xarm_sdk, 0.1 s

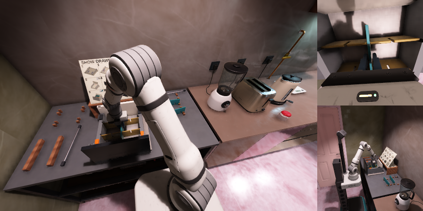R 469 277 109, 0 0 -100, 0 -100 0, 15. Base. Camera 3 133 739, 68 -15 -71, -21 -98 0
arm.set_servo_cartesian([469.2, 277.5, 108.8, 179.8, -0.1, -0.1])
arm.set_gripper_position(115)
base.move(0.0, 0.0, 0.0)

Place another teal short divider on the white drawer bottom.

arm.set_servo_cartesian([469.4, 277.6, 118.5, 179.9, -0.1, -0.1])
base.move(0.2, 0.0, 0.0)
